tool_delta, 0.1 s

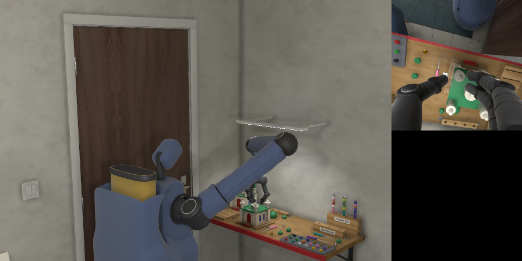R 356 876 2826, -5 100 2, -79 -5 61, 39, tips 0 -31 177, 15 31 178, -15 30 178. Base. Camera 1049, 0 16 99, 100 1 0

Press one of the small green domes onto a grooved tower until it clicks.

R504473495501500506501t500499500i500500500m500501500 B500500500
